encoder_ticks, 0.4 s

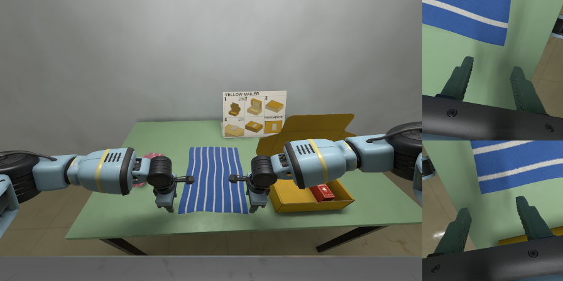R joints 101 35 -121 114 77 -62 -7, 369 -158 878, 1 0 -100, 100 -1 1, 60. L joints 87 39 -104 113 71 -74 -12, 367 155 875, -1 0 -100, -100 1 1, 50. Torso joints 507. Base. Head 0 42. Camera 113 0 1438, 74 0 -67, 0 -100 0
3196,2441,671,3345,2920,1342,1974,60,3034,2487,866,3338,2857,1203,1914,50,507,0,0,2048,2048,2526

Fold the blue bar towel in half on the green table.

3194,2440,671,3342,2920,1342,1973,54,3033,2488,866,3338,2856,1205,1913,50,507,0,0,2048,2048,2526
